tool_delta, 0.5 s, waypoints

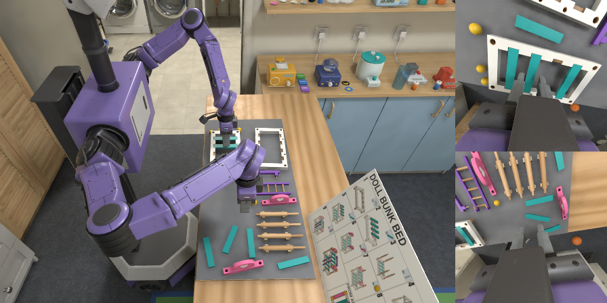R 43 735 482, 0 100 0, 1 0 -100, 27. L -16 846 869, 0 100 -1, 7 -1 -100, 29. Base. Camera 926, -1 72 69, 100 1 0

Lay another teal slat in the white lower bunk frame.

R500500500499500500500 L526492485500499455497 B501500499
